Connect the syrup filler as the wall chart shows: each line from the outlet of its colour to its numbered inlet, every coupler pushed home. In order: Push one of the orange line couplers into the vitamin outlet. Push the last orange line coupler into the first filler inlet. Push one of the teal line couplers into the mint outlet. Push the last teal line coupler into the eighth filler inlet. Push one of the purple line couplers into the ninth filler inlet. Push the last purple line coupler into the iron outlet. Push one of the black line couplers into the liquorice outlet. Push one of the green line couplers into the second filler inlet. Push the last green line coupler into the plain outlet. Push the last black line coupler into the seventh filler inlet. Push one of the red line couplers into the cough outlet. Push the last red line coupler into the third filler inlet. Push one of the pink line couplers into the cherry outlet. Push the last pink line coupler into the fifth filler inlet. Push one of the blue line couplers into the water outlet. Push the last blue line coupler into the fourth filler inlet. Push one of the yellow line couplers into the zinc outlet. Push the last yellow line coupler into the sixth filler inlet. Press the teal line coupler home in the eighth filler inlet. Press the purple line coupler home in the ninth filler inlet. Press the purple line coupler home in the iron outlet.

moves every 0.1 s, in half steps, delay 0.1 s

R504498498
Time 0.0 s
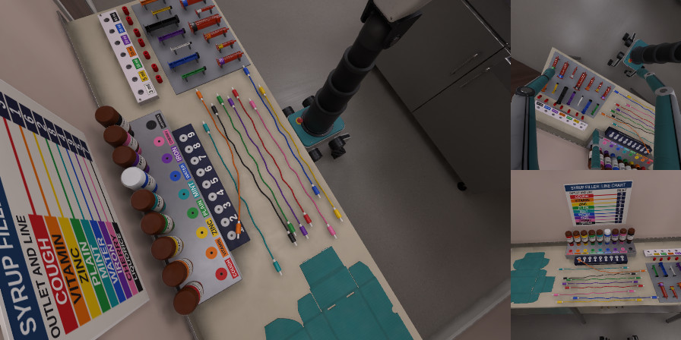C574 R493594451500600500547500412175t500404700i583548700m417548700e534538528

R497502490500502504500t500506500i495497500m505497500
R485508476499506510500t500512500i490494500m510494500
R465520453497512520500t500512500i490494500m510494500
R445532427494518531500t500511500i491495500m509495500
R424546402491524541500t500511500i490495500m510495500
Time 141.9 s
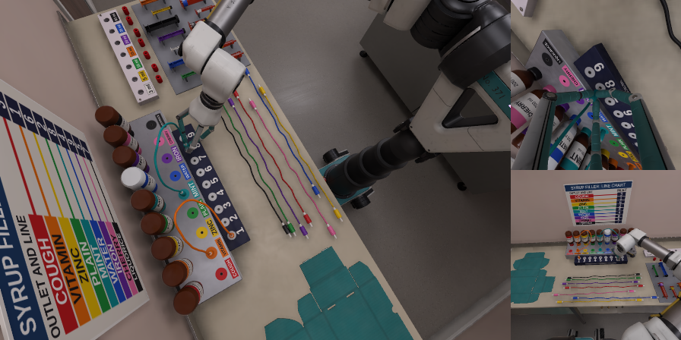C574 R459677319457587477576522439008t500489698i506502698m488507699e529599415

hold
hold
Rm512487494
R502502499t499512496i498498500m514485493
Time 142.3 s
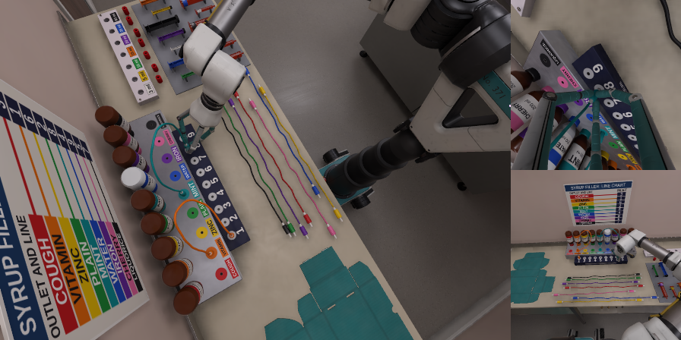C574 R459677319457587477576522439008t500489698i506502698m488507699e529599415

Rt499513495i497497499m515484492
Ri496497499m516484492
Rt499513495m515484492
Rt499515495m517483491
R504506498t499521492i488492495m524478487
R504512498t499522491i487491494m525477486
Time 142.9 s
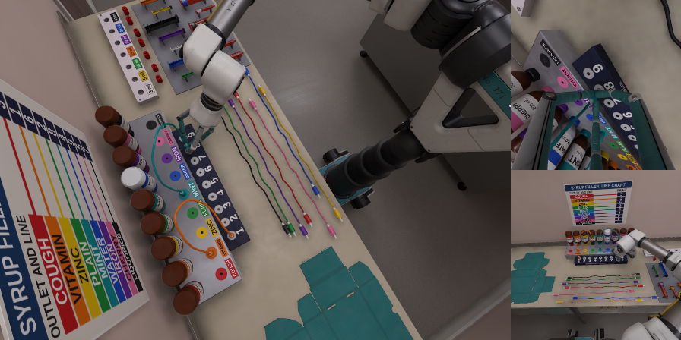C574 R459678319457587477576522439008t500489698i505502698m488507699e529600415

R502514499t499522491i487492494m525477485
R502510499t499519492i489493495m524481487
Rt500509497i495497498m511490495
Rt500499500i501500500m500500501
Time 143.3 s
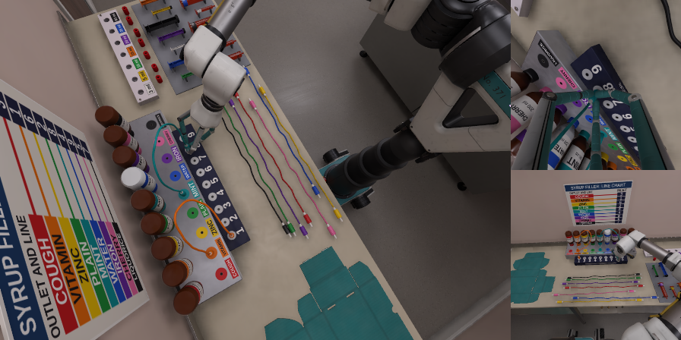C574 R460679319457587477576522439007t500489697i505501697m489507699e529600414

R498496496502496499500t500499500i501501500m499500500
R494488494503494501500t500499500i502501500m499501500
R491476491504492503500t500499500i503501500m498501499
R491470491504492503500t500499500
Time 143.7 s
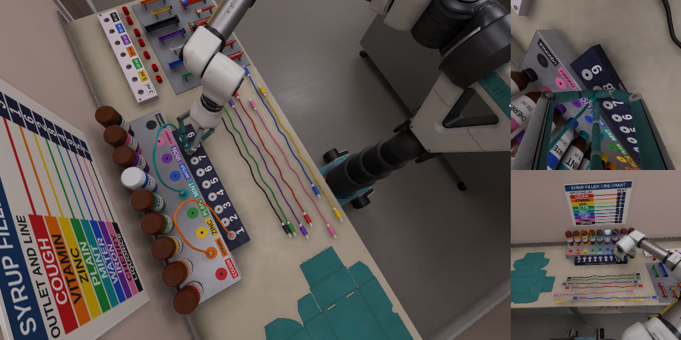C574 R459679319457588477577522441012t500486698i507503698m487509699e528600414

R493474492504494503500t500499500m499500500
hold
Rt500501500i495498499m501499500
Rt500497502i500502501m499500501
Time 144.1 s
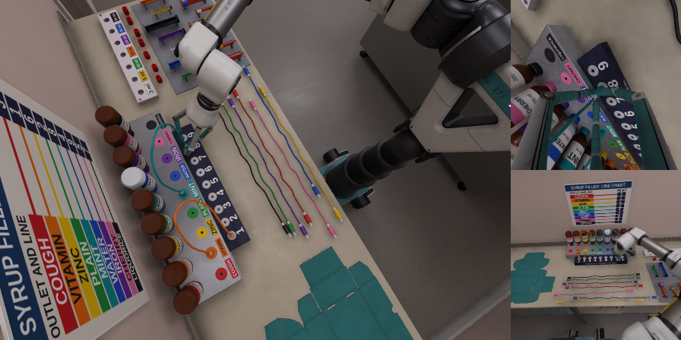C574 R458676318457588478579524444017t500485698i512505699m486509699e528599413

Rt500501502m503498501
Rt500502501i500501500
Rt500505500m505497500
Rt500506500m505497500
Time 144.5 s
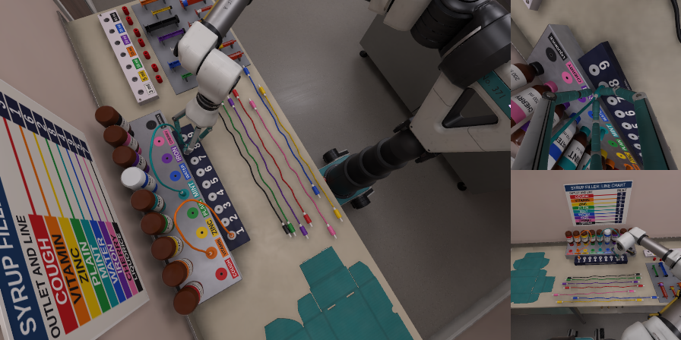C574 R457675318457588478579524444016t500486700i514507700m488507700e528599413

Rt500505500m505497500
Rt500505500i499500500m505497500
Rt500502499i498500499m502499499
Rt500509496i487493495m512493494
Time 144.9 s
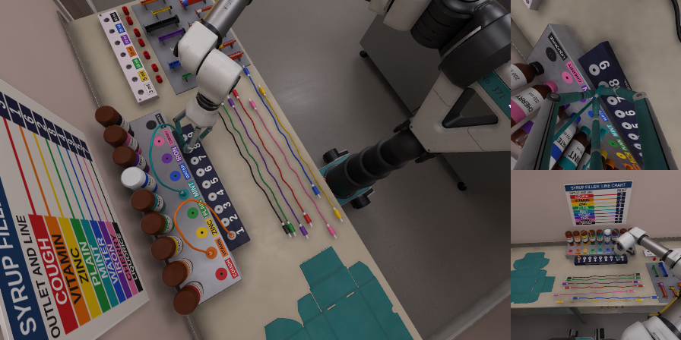C574 R457675318457587478579524444010t500492700i515508700m492505700e528599413

Rt500515493i479489491m519489490
Rt500515494i479489492m520488491
R504502500m519489491
R505508502
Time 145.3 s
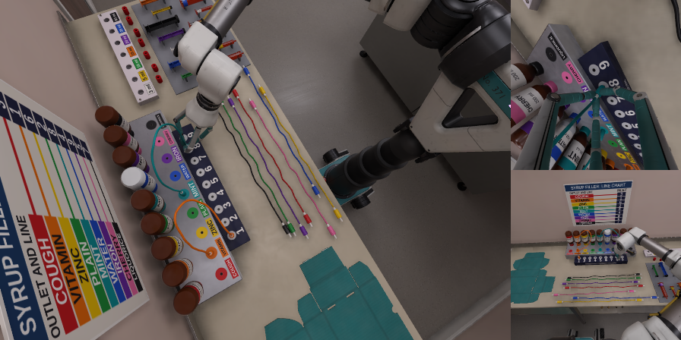C574 R458675318457588478579524444006t500494698i514507699m494504699e528599413

R507516501i479489492m519489491
R505524502t500517493i476487490m522487489
R505528502t500519492i474486488m525486487
R505530504t500520491i472485487m526485486
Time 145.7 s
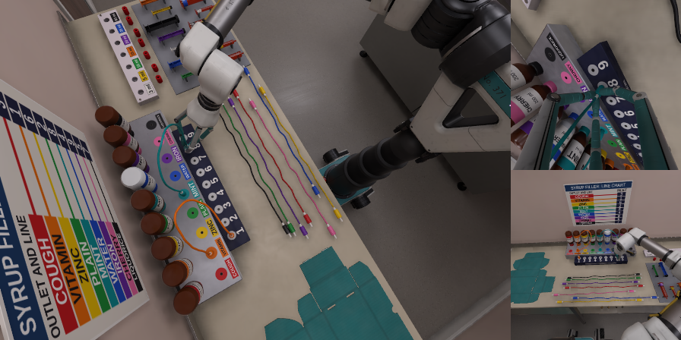C574 R458676318457587477579524443006t500494698i513506699m494503699e528600413

R507528505i472485488
R510524506t500520492
R510522506m526486487
R512522505
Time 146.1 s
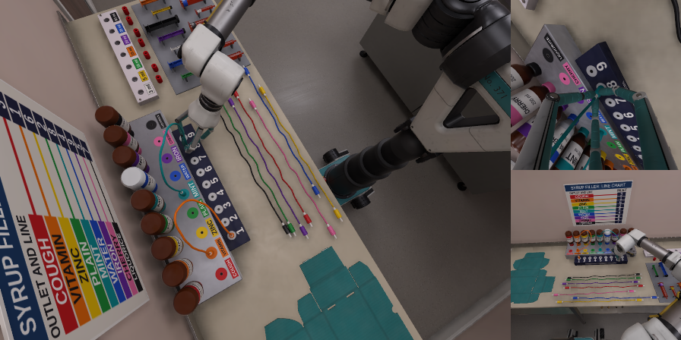C574 R458677318456587477579525443005t500493698i513505698m494502698e528600414

R511520503
R507518501
R505512502
R505506502
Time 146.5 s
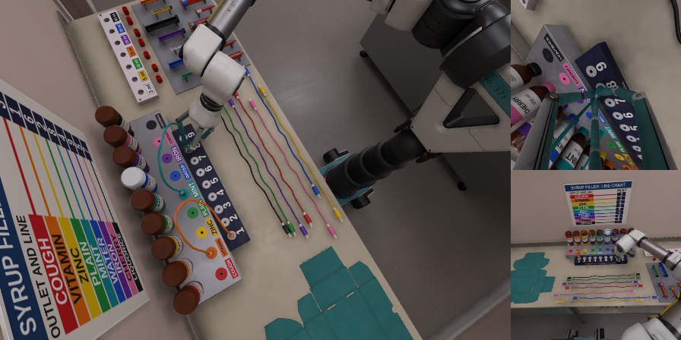C574 R459677318456587477579525443005t500493698i513505698m494501698e529600414

R505504502
R505502502
hold
hold
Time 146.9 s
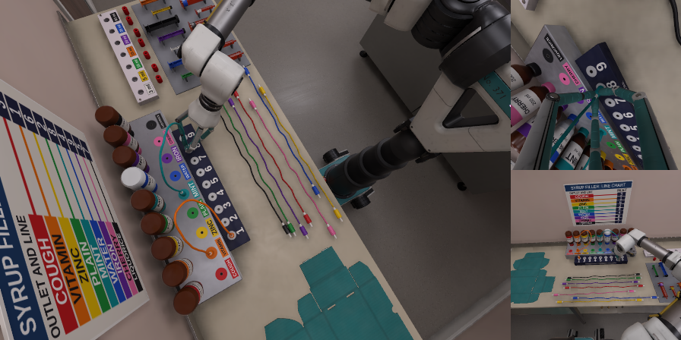C574 R458677318457587477579524443005t500493698i513506699m494502698e528600414

R505498502
R505496502i473486488
R505494502t500513495i480490492m517492492
Rt500498499i494498498m501501498
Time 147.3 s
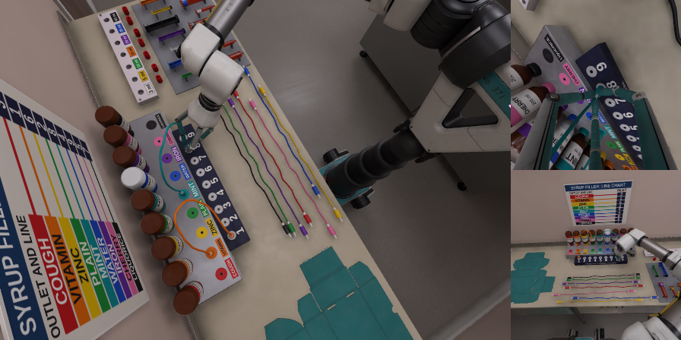C574 R458677318457587477579524444005t500493698i513506699m494502698e528600414

Rt500488501i504504500m490507501
Rt500486502i505504501m488508501
Rt500488502i507505501m489508502
R504498498t500496501i503502501m496503501
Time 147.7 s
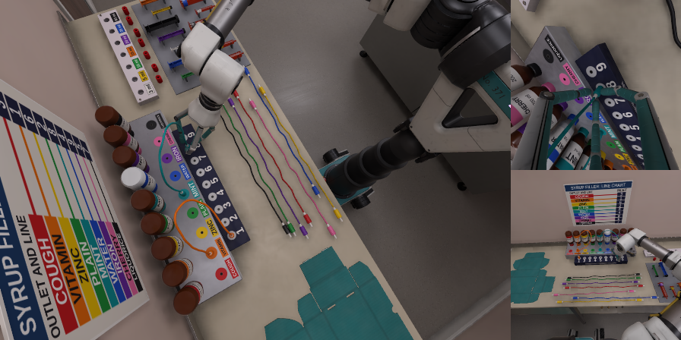C574 R459676319457587478579524444025t500480699i516509699m484509699e528600414

Rt500501500
Rm501499500
R508492502
R516482505
R531462515
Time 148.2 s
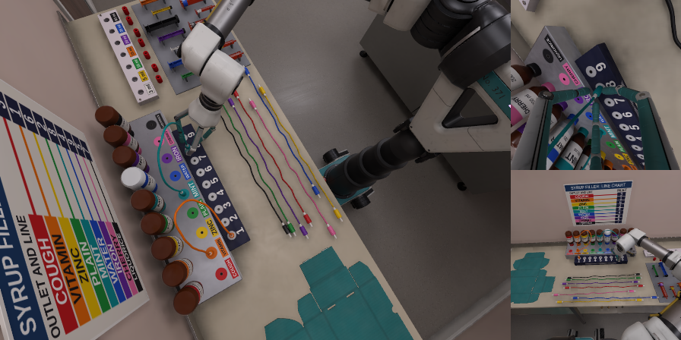C574 R459676319457588478579524444028t500480700i518511700m482510700e529599415

R548444522t500498500i501501500m499501500
R565428533503498501500
R575420539505494502500
R584422550520486503500m499500500e538466550
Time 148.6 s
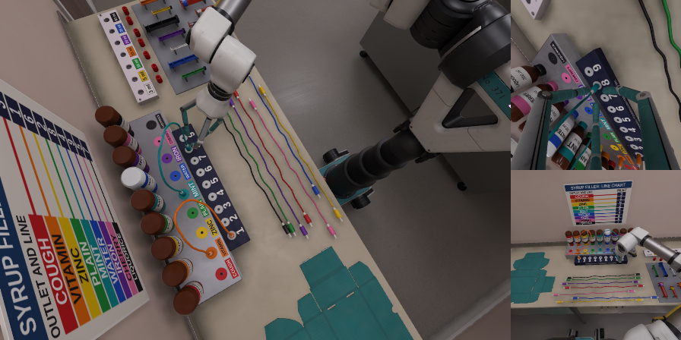C574 R467667323457587478579525444031t500478700i519511700m481511700e533596421

R588434557534474504500
R583458562556460506500
R575484564571446505500
R566508567587432501500
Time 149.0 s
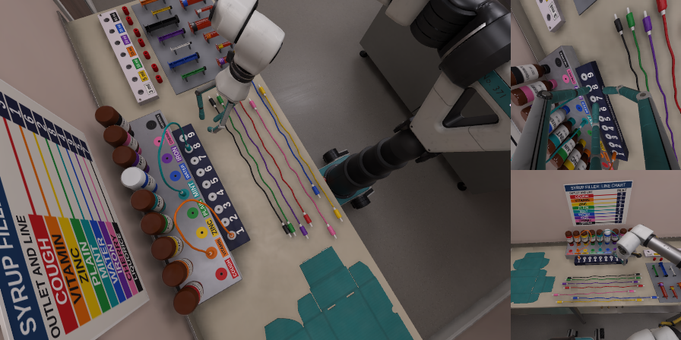C574 R479659332456589488585536462032t500478700i519512700m480511700e537593425

R558526566596424493500
R554538566605418484500
R553550565608416476500e453496439
R549564562607418467500
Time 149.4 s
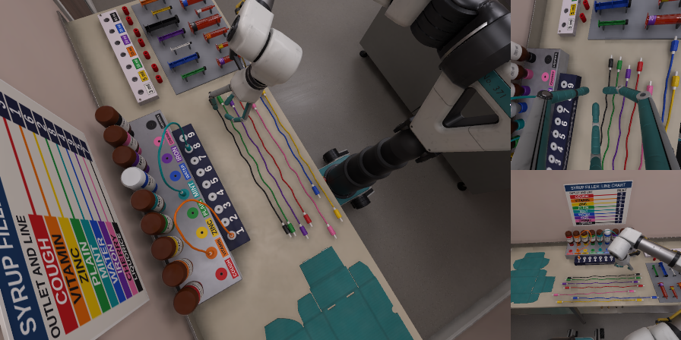C574 R489664346459589520590536526032t500478700i519512700m480511700e531592419

R546576555603424458500
R536584546593432454500
R529584532582442454500e452520410
R519574519564454459500e458506414
